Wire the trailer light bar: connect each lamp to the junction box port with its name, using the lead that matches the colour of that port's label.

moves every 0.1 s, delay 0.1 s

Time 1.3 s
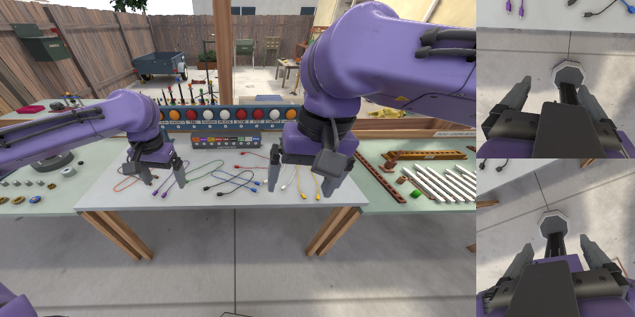C540 R528563301500600500599500488094e597521254 L446590327500600500599500488094e382545273 E507540

hold
B503500501
B512500504
B524500508
B537500513
B547501516
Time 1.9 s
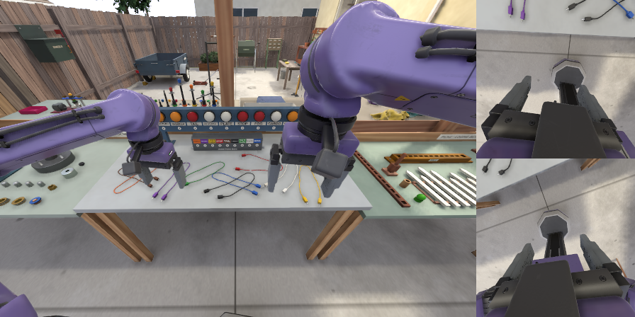C540 R528563301500600501599500488094e597522254 L446589328500600501599500488094e382545274 E507540

B556501520
B562501521
L499500500 B567501522
B569502523
B568502523
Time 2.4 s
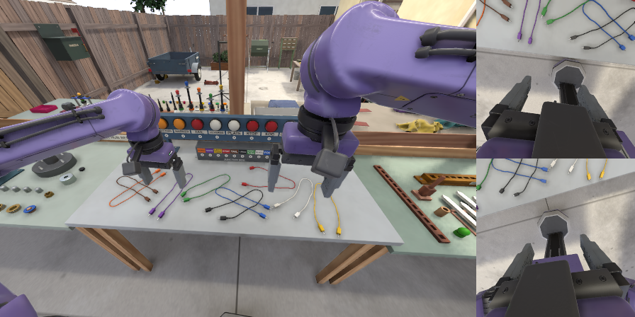C540 R528563301500600500599500488094e597521250 L446590327500600500599500488094e382545271 E507540

B565501521
B560501518
B553501518
L501499498 B543501516
B532501510
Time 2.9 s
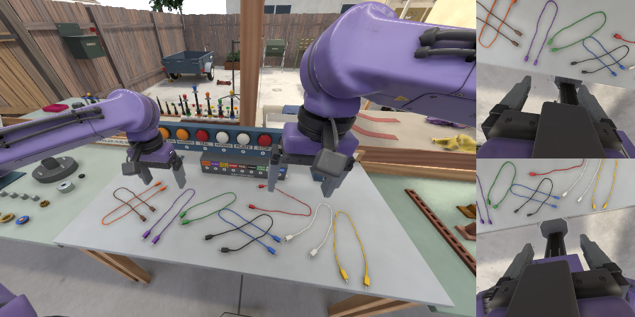C540 R528563301500600500599500488094e597521251 L446590327500600500599500488094e382545271 E507540

L500499497 B520500506
hold
hold
hold
hold
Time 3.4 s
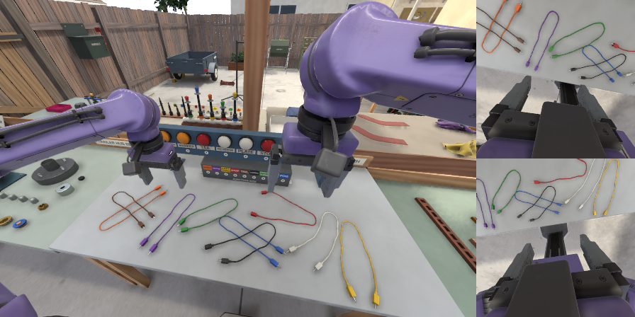C540 R528563301500600500599500488094e597521255 L446590327500600500599500488094e382545273 E507540

hold
hold
hold
hold
hold
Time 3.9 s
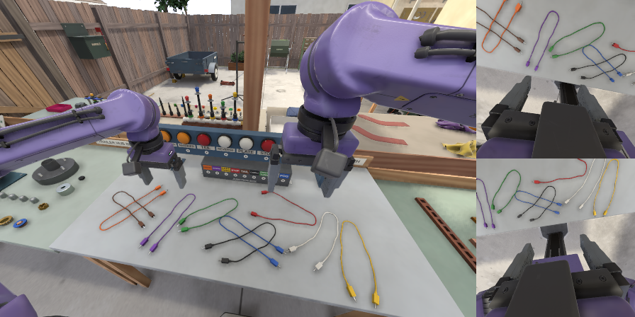C540 R528563301500600500599500488094e597521254 L446590327500600500599500488094e382545273 E507540

E500510
E499532
E498555
E498565
E499552
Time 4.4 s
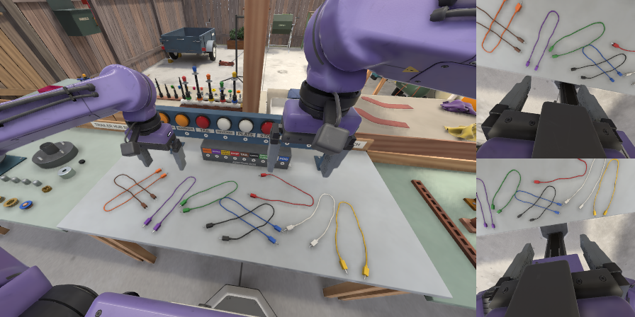C548 R528560302500600500599500488094e597519256 L445587328500600500599500488094e382542274 E507548

hold
hold
hold
hold
hold
hold
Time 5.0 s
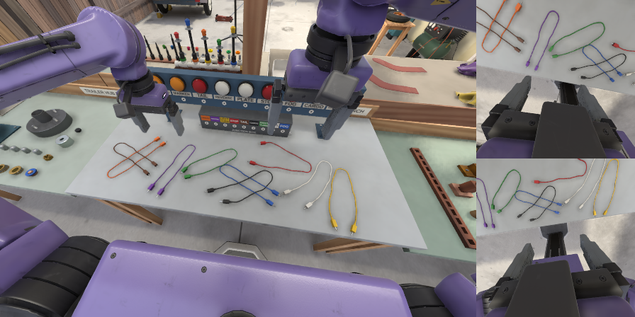C556 R528558304500600500599500488094e597516258 L445584330500600500599500488094e382539276 E507556

L501500511502498500460
L502502524504495500460
L501506542507491499460
L497511555510487499469
L487518559513483500500e506507516
L477524556514481501500e499514511
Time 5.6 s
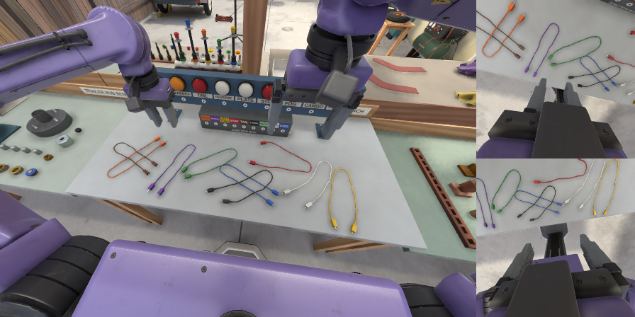C556 R528558304500600500599500488094e597516259 L445586341500600505600500496030e385538280 E507556

L465530546515480501500
L455534536516480502500
L447536526516481503500
L441536518515482503500
L437533512514482504500
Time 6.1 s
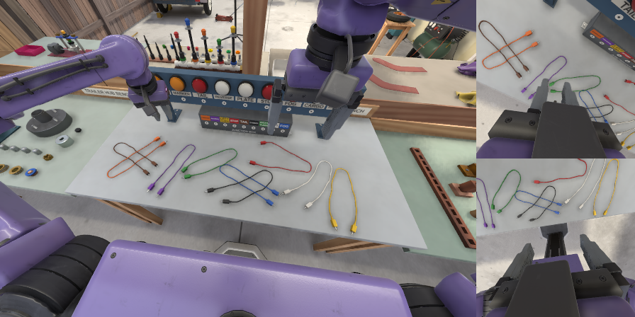C556 R528558304500600500599500488094e597516258 L432597358494597524598500522030e382545281 E507556

L435530508513483504500e474538473
L433526506512483505500e477539473
L432522505512483505500
L435516505510484506500
L443510505509486505500
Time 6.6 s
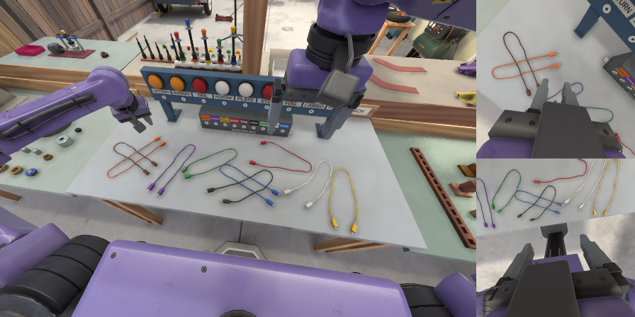C556 R528557304500600500599500488094e597516258 L407609362482591537590500544030e372559271 E507556

L461505503506491504500
L478502502
hold
hold
hold
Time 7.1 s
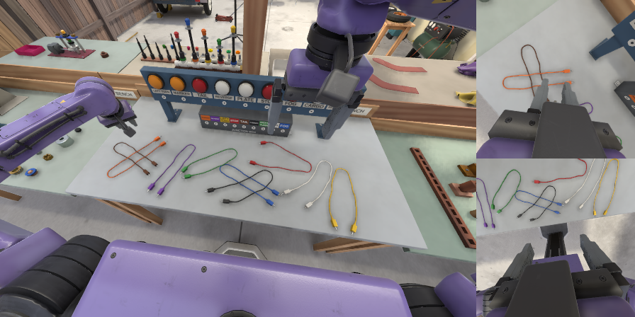C556 R528557304500600500599500488094e597516258 L392611363473587542584500554030e369566265 E507556

hold
B505500500
B517500500
B530500500
B537500500
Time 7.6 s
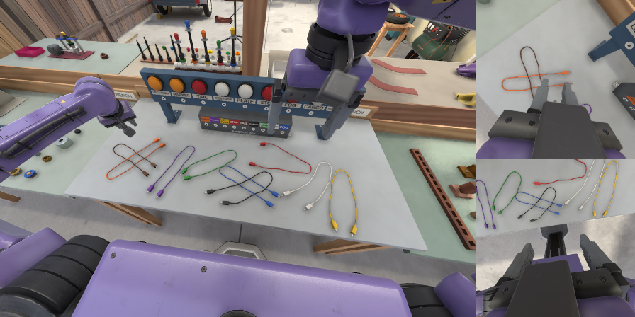C556 R528557305500600501599500488094e597516259 L392610364473586543584499554030e369566266 E507556

B531500501
B517500501
hold
hold
hold
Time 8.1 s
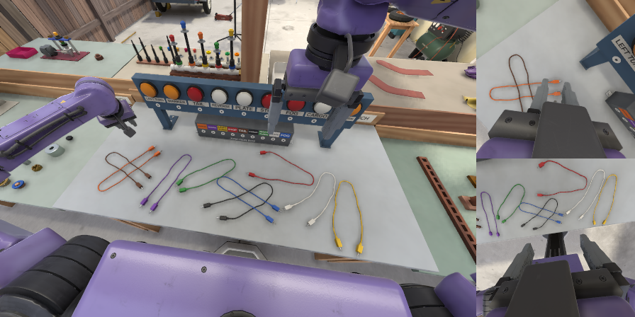C556 R528558304500600500599500488094e597516258 L392612363473587542584500554030e369566264 E507556

L501500501
hold
hold
hold
hold
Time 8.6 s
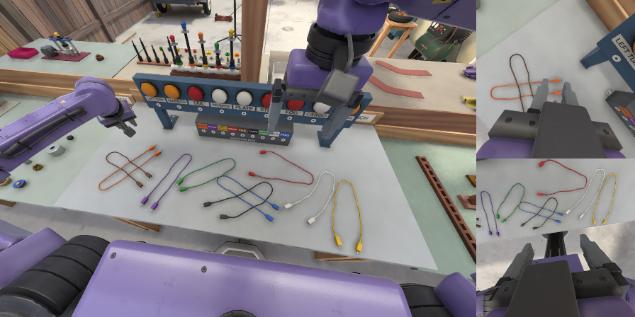C556 R528558304500600500599500488094e597516257 L392611363473587542584500554030e369566264 E507556

hold
hold
hold
R500501501502496500460
R500503500504492500460
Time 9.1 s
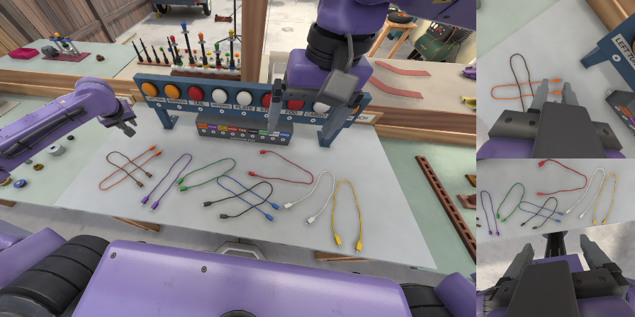C556 R528557304500600500599500488094e597516258 L392611363473587542584500554030e369566265 E507556

R499510502506486500460
R498519507507482500472
R496529512508479500500
R494538516509478501500e514524521
R492547518510477501500e515529525
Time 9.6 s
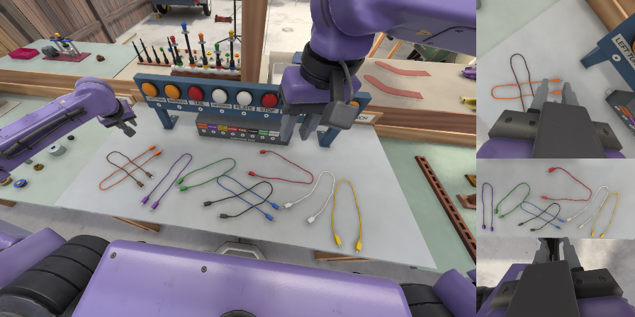C556 R527564307499600509600500509030e600519261 L392611363473587542584500554030e369566265 E507556

R491554520510477502500e516534527
R491560522510477503500e515537527
R490563524509478504500e514539526
R490566524508479504500e512542526
R490566524508480504500e511544524
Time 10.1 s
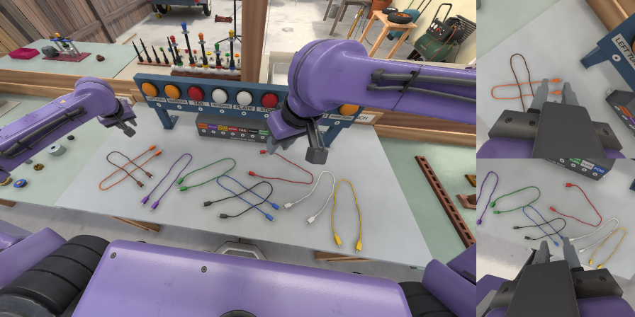C556 R523586315492598520592500539030e605532271 L392611363473587542584500554030e369566265 E507556

R490567523508480505500e510546522
R491566523508480505500e509547519
R491567522507480505500e508548517
R492567522507479506500e508549513
R492567522507479507500e507551510
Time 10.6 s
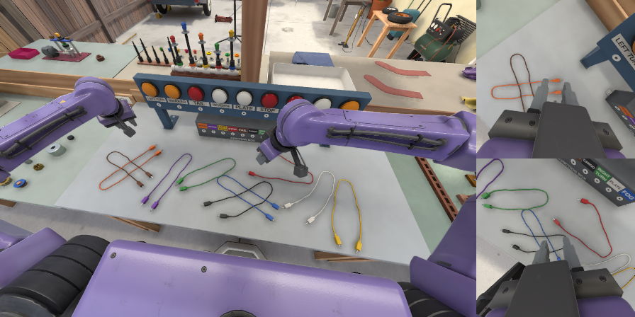C556 R519612325480595525578500563030e608549280 L392611363473587542584500554030e369566265 E507556

R493566520507478507500e507551506
R494562518507478507500e508549502
R496557515507478508500
R497546511506480507500
R499536507505483506500
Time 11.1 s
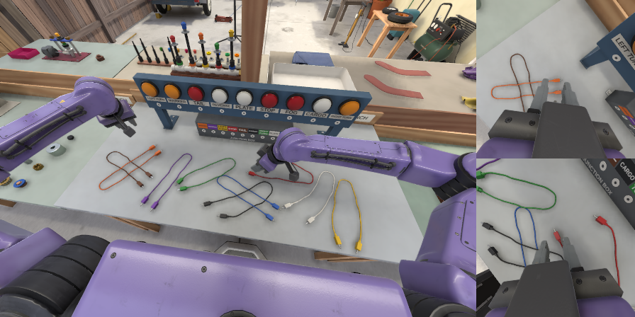C556 R516636332463590525556500583030e611568283 L392611363473587542584500554030e369566265 E507556

R500522504503489504500
R500512502501494503500
R500505501
R501502500500499501500
hold
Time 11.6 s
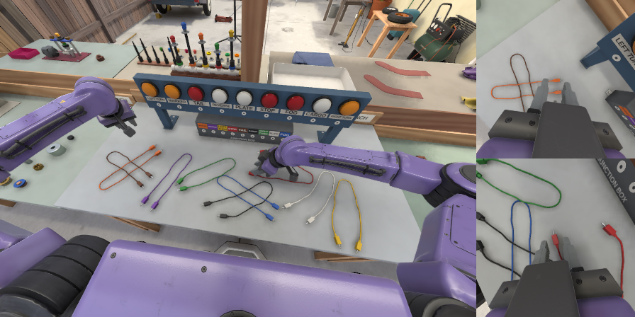C556 R516643333455587522545500589030e612575282 L392611363473587542584500554030e369566265 E507556

hold
hold
hold
R496512500500494500500
R494523501501489501500
R494528501501489501500e494518504
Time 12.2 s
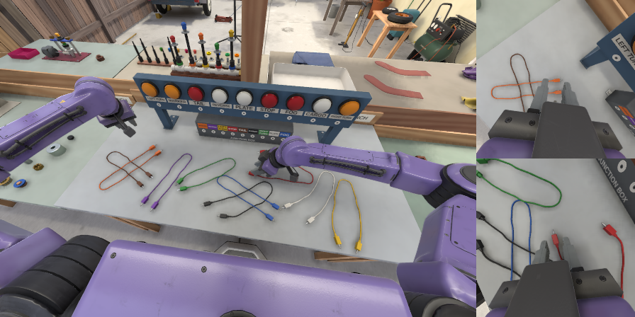C556 R516644333455587522544500590030e612576282 L392611363473587542584500554030e369566265 E507556

R497525501e497517501
R499517500
R500511499
hold
hold
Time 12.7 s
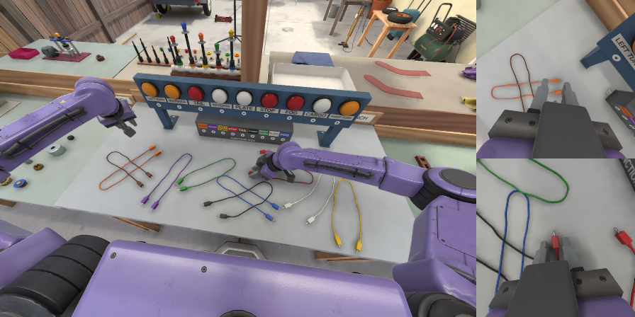C556 R515653333452586518535500594030e610581283 L392611363473587542584500554030e369566265 E507556

hold
R500500500500500500470
hold
hold
hold
